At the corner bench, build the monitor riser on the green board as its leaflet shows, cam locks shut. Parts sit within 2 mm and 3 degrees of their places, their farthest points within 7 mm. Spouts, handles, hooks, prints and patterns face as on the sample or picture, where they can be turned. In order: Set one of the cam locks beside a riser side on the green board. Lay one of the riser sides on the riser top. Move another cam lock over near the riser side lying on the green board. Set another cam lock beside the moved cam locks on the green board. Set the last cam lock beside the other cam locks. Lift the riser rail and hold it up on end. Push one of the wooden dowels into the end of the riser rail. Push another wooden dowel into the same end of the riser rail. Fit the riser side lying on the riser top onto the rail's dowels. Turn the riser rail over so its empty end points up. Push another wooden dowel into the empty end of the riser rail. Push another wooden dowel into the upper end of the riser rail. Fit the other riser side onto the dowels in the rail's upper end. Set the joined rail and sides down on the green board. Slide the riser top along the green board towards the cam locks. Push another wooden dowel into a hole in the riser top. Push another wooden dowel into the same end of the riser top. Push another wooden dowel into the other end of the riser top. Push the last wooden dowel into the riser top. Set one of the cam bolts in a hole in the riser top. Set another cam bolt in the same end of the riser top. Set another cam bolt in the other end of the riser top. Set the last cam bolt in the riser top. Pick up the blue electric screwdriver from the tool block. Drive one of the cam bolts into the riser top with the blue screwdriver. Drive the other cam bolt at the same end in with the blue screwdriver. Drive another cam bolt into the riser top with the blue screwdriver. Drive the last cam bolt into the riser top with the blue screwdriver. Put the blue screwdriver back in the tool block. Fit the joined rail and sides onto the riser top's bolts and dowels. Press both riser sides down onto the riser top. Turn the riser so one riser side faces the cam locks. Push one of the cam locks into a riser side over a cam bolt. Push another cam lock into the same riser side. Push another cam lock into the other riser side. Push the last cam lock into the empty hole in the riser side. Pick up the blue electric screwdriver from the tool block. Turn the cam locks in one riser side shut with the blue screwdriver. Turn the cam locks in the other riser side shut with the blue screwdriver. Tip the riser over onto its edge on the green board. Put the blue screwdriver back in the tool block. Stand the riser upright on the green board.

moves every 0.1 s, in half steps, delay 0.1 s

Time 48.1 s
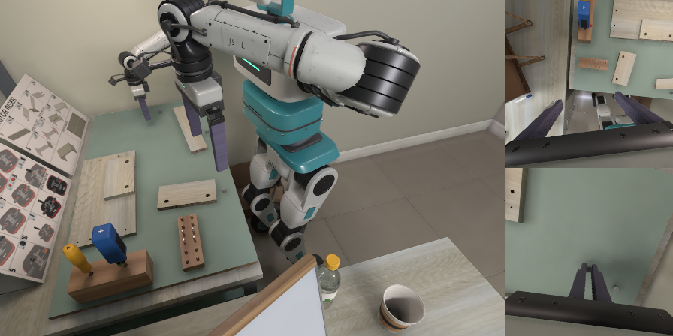C544 R374682523499600501455499589013e431593566 L471602370500600500450500587128e538547338

R595500412499426498500
R595500412499428498500
R595500412499428498500
R596502414499428498500e479512475
R596502414499428498500e473520465
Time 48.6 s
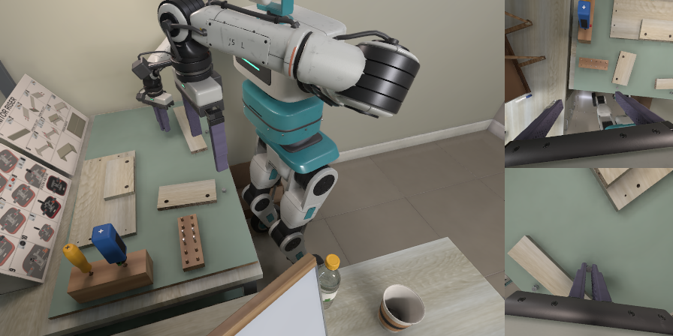C544 R400682499499600501408499539013e431594566 L471602370500600500450500587128e538547338

R593500413499428498500
R596500414501428497500
R593500413499428498500
R593500413499428498500
R594500415500428500500
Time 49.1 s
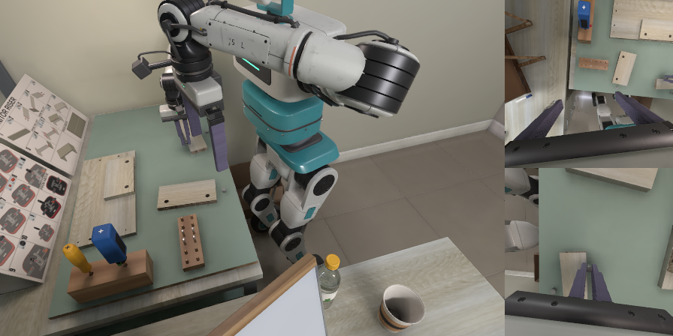C544 R426682475500600500405500470013e422603552 L471602370500600500450500587128e538547338

R594500415500428500500e465536388
R594500415499428498500
R593500413499428498500
R592500416499430498500
R579506429500440500500
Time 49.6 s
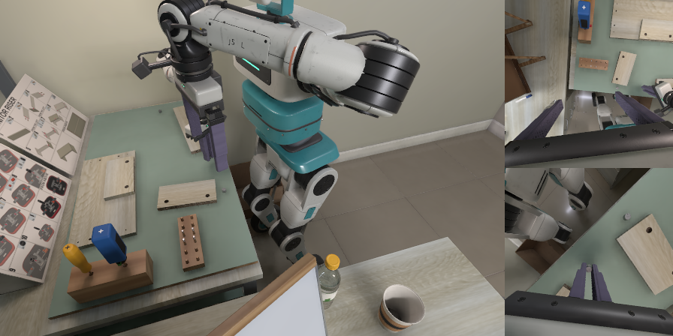C544 R453682452500600500447500415013e414614520 L471602370500600500450500587128e538547338

R561518446500454500500
R535528468499472498500
R514536487
R503532498499498498500
R502520499
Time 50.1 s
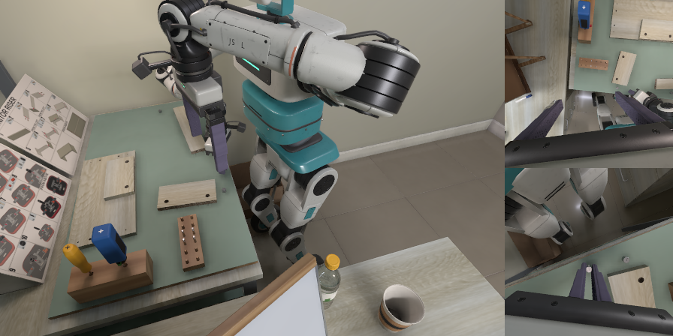C544 R464689442500600500474500403013e418620500 L471602370500600500450500587128e538547338

R500510500
hold
hold
R500500500500500500519
hold
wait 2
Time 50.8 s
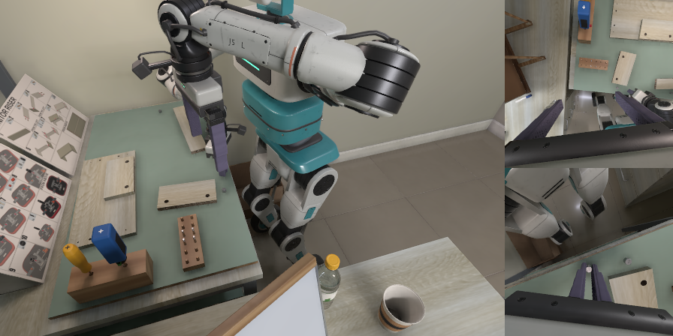C544 R464690442500600500475500403013e418620501 L471602370500600500450500587128e538547338

hold
hold
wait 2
R500498500
R500486500
R498472501500502500500
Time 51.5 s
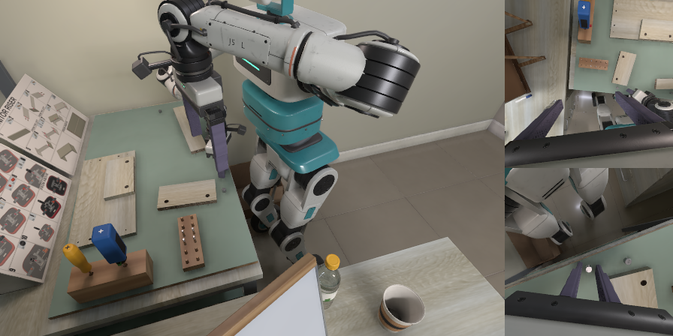C544 R464690442500600500475500403032e418620501 L471602370500600500450500587128e538547338

R492460510500508500500
R482452520500516500500
R461464544500534500500
R436482570500552500500
R422492588500566500500
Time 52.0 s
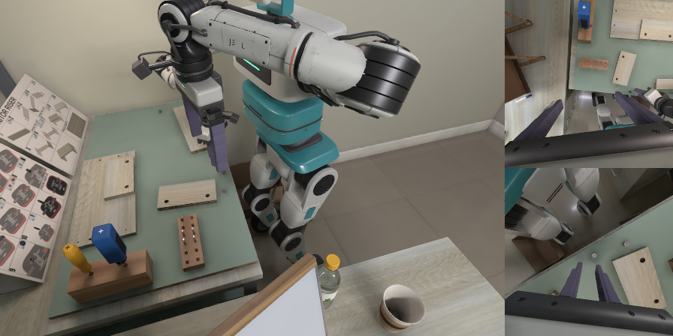C544 R455680451500600500450500413032e414614514 L471602370500600500450500587128e538547338

R416494593502572499500
R414492594502574499500
R413492597501574502500
R414494599501574502500
R417496600502574499500
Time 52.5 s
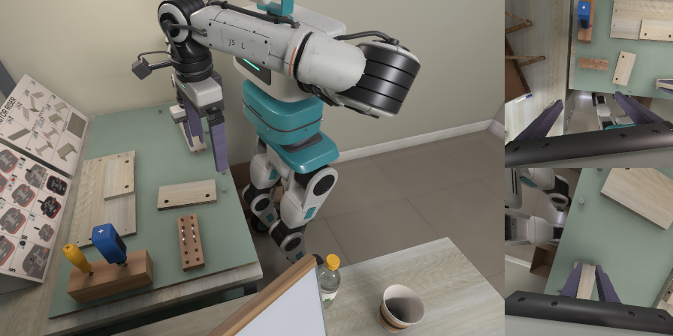C544 R431678477500600499406500467032e422603552 L471602370500600500450500587128e538547338

R427498605502576499500
R438502613501576502500
R449506618501578502500
R455508621501578502500
R458508622503578501500
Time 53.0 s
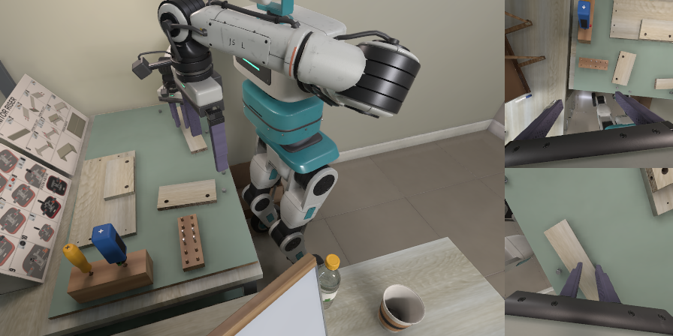C544 R416678505500600500406500533032e437589572 L471602370500600500450500587128e538547338

R461508623502580499500
R460508618500578500500
R463508612501572502500e541472518
R472506586501554502500
R480504553500534500500
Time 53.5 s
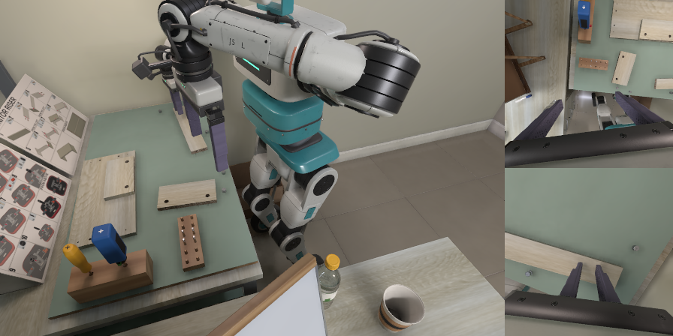C544 R405680538500600500451500587032e452576581 L471602370500600500450500587128e538547338

R492502526502516499500
R498502508
hold
hold
R484502505500504500500
R461504513500510500500
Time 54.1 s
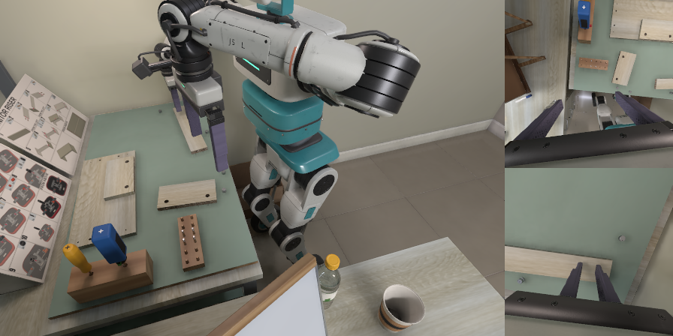C544 R403681543500600500461500592032e454575582 L471602370500600500450500587128e538547338

R429506525500518500500
R405510535501524502500
R405518535501524502500
R420526530500522500500
R451532519501514502500
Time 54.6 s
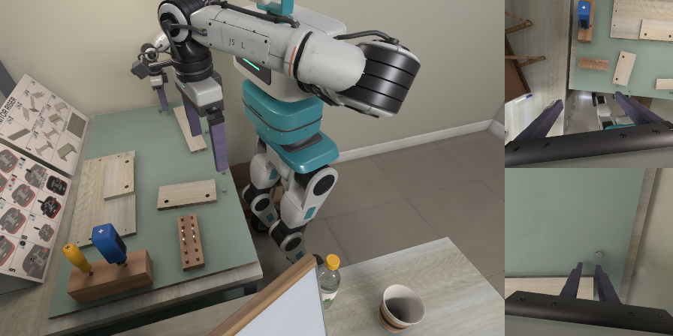C544 R384684550501600500478500597032e445582577 L471602370500600500450500587128e538547338

R479534508501506502468
R493522504
R498510501
R500504500
hold
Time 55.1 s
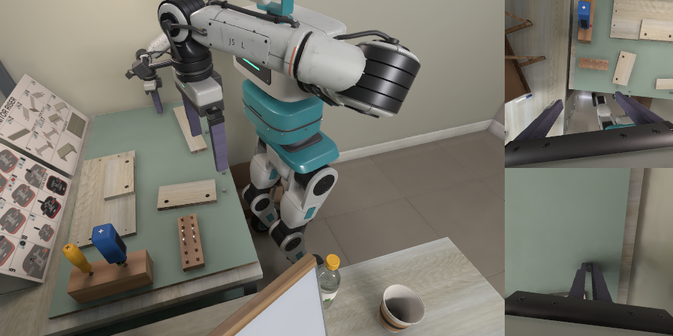C544 R377690552500600500485500599013e439587574 L471602370500600500450500587128e538547338

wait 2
R500500500
R502494499
R502474496
R507456491
R523460475500506500500
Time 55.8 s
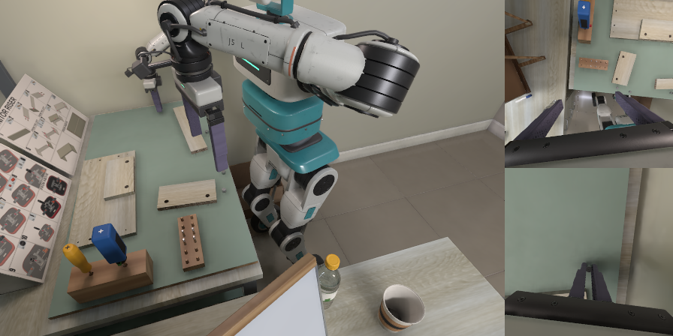C544 R377686552500600500485500599013e440586575 L471602370500600500450500587128e538547338

R541476451500512500500
R561490425500516500500
R576498409499520498500
R583500400499522498500
R583502400499524498500
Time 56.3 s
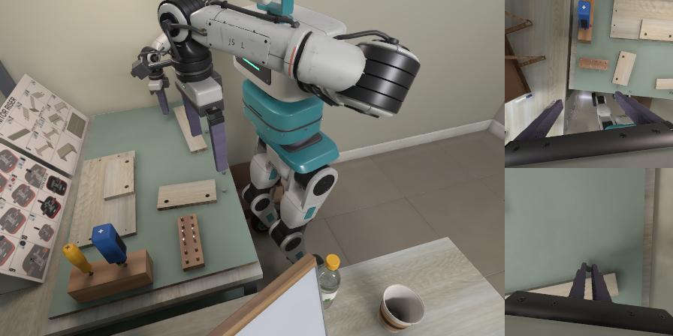C544 R395682531499600501501499600013e445582577 L471602370500600500450500587128e538547338

R583502400499524498500
R581500401499522498500
R580500400499522498500
R579504398499524498500
R572508393500524500500e443556446
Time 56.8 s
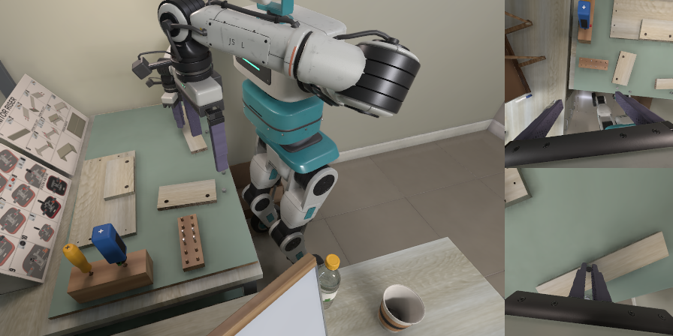C544 R415682506500600500520500598013e439588574 L471602370500600500450500587128e538547338

R565512390500524500500e434560427
R564510391499522498500
R568508395499522498500
R575506398500522500500
R581502401500522500500
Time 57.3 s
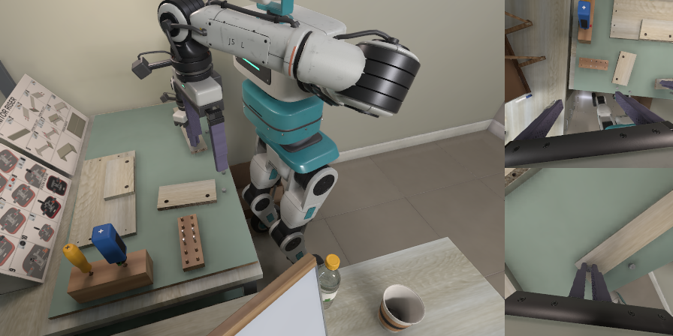C544 R437684473500600501542500591013e421610546 L471602370500600500450500587128e538546338

R588494409499522498500e477562381
R592490420497520499500e490552381
R581496436498518501500
R565508453499514498500
R538524473499508498500
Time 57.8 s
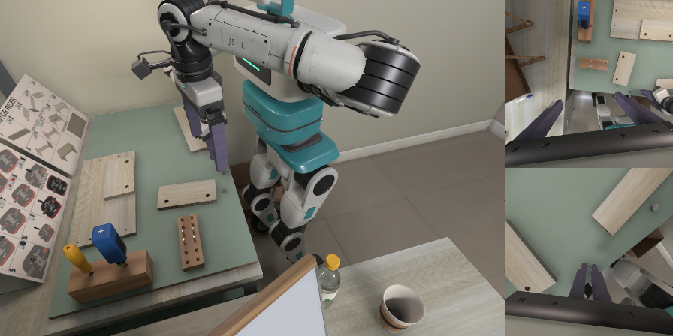C544 R458683455499600500556500583013e419622521 L471602370500600500450500587128e538547338

R515534489
R503530498500502500500
R500520500
hold
hold
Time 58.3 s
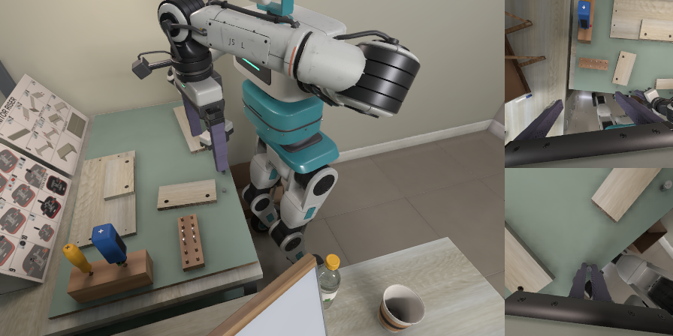C544 R461690452500600500559500581013e422628516 L471602370500600500450500587128e538547338

R500502500500500500519
hold
hold
hold
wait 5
R500494500
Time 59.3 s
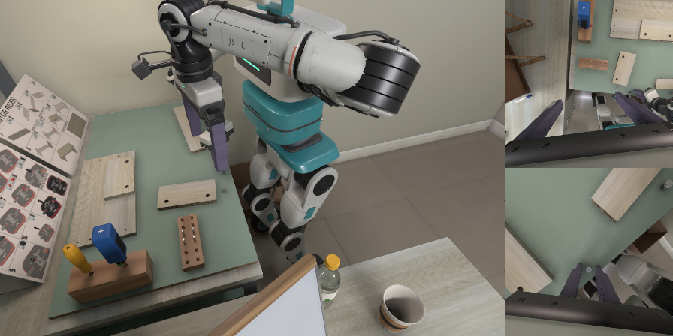C544 R461690452500600500559500581032e422628516 L471602370500600500450500587128e538547338

R500486500
R500470500
R500458500
R500460500
R500472500
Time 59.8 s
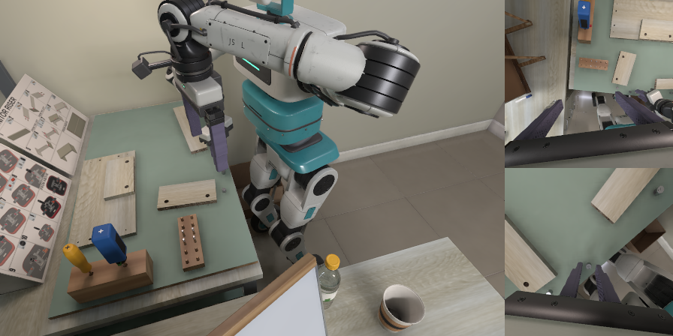C544 R461684452500600500559500581032e421626515 L471602370500600500450500587128e538547338

R500486500
hold
hold
hold
B500500495
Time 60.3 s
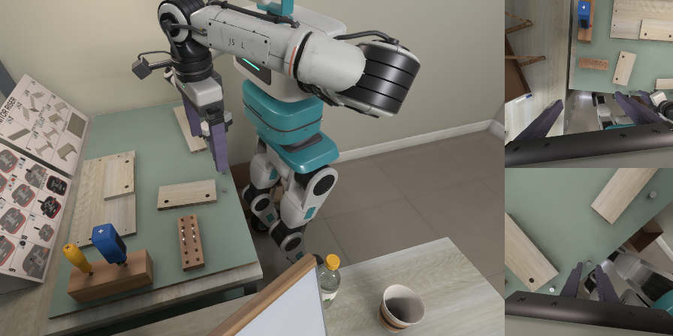C544 R461680452500600500559500581032e420625514 L471602370500600500450500587128e538547338

B500500482
L498500501 B500500464
B500500450
R499500503 B500500442
B500500440
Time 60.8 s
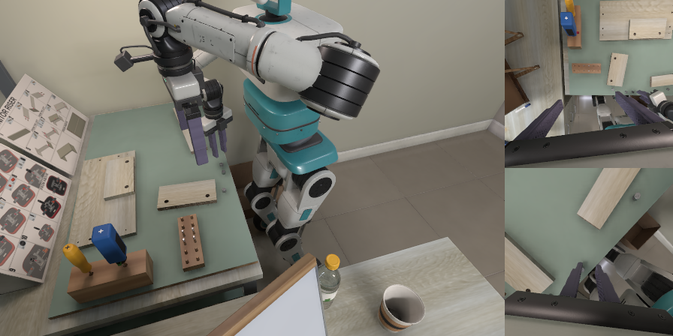C544 R460680462500600500570500571032e428625529 L458602379500600500463500593128e519547338

B500500446
B500500459
B500500477
hold
R501500497
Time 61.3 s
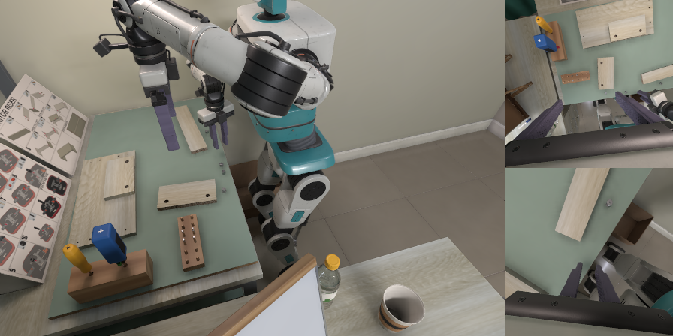C544 R460680471500600500579500562032e438625541 L447602389500600500475500597128e503547340

L502500499
hold
hold
R473500518500486500500
R449502535500472500500
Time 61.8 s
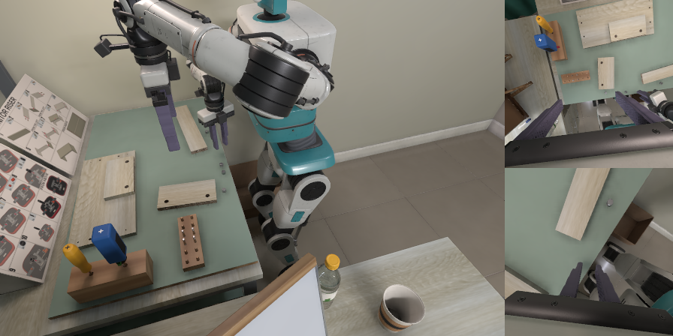C544 R460680471500600500577500563032e437625541 L447602388500600500475500597128e503547340

R439502543500466500500
R443502538499468498500
R465500523500482500500
R488500507500494500500
R500500500
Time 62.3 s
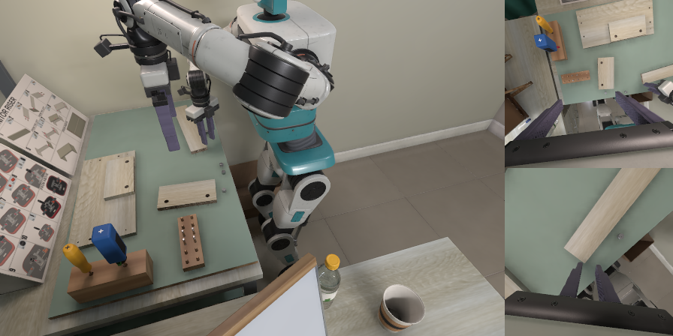C544 R447681479500600500560500580032e438617554 L447602388500600500475500597128e503547340

hold
hold
hold
R498502513500488500500
R493504532500470500500
R486506559500446500500
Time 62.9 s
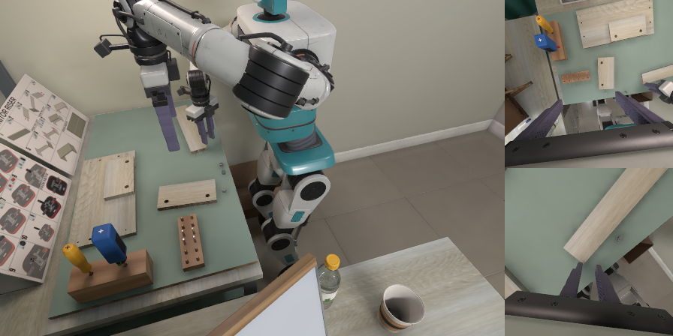C544 R446681483500600500551500586032e439615557 L447602388500600500475500597128e503547340

R481508583500426500500
R482510592500418500500
R482514587498420501500
R486526566500440500500
R491534540500462500500
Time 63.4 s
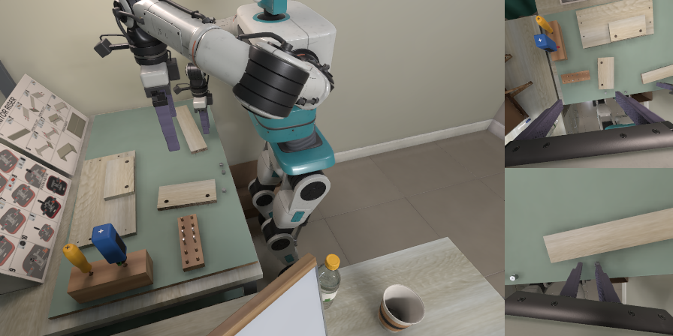C544 R441684503500600500490500599032e449605576 L447602388500600500475500597128e503547340

R497530518500482500500
R499522505501494502468
R500512500
hold
hold
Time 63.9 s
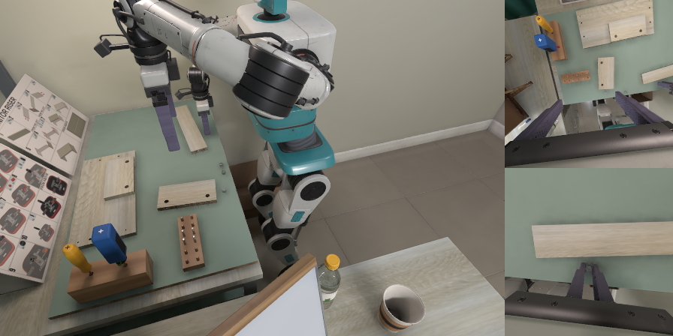C544 R440690507499600500477500597013e452604579 L447602388500600500475500597128e503547340

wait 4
R499498498
R499488498e496490500
R501476497
R503462489500494500500
R510458473500484500500
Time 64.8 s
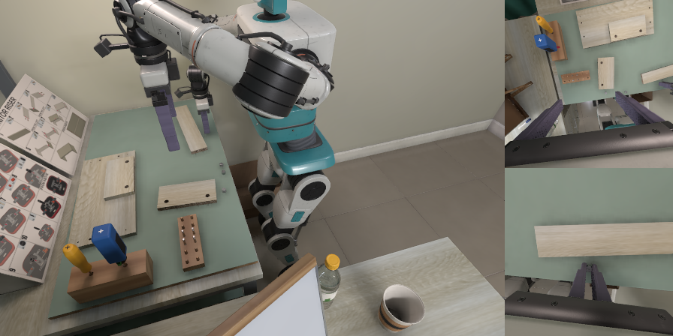C544 R441688506499600500477500597013e452603579 L447602388500600500475500597128e503547340

R521472441502464499500
R531490410502446499500
R536498391500436500500e426538393
R540500382497432499500e431532378
R540500379499430498500e442528365
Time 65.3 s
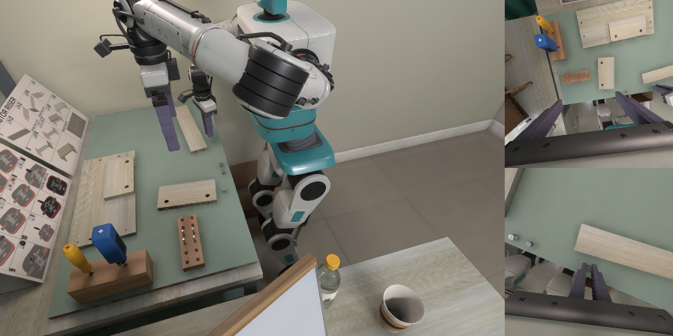C544 R447682488500600501442499581013e438608562 L447602388500600500475500597128e503547340

R542500378500428500500e454522358
R542500378498428501500
R542500378497430499500
R543500380497430499500
R541500383497432499500
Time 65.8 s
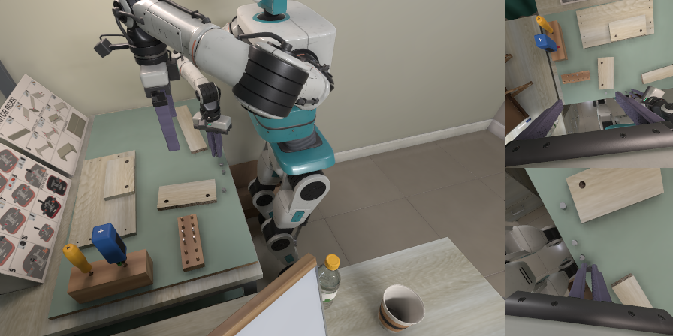C544 R459682454500600501403500526013e428614522 L447602388500600500475500597128e503547340

R536508403497442499500
R527518427497456499500
R514528457497474499500
R504536484
R501530497
